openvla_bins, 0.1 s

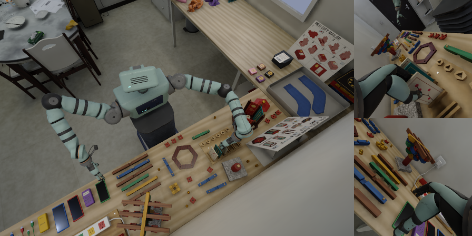R -468 328 1086, 4 44 90, 50 77 -40, 81, tips 13 -10 103, 18 89 104, 3 90 105. L 311 182 1170, 4 45 89, 86 -47 19, 13, tips 13 -26 104, 17 -52 105, 4 -52 105. Base. Camera 2052, -4 -44 -90

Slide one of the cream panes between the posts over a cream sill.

128 128 128 128 128 128 255 128 128 128 128 128 128 128 128 128 128 128 128 128 128 128 22 128 127 128 128 129 128 128 129 128 128 128 128
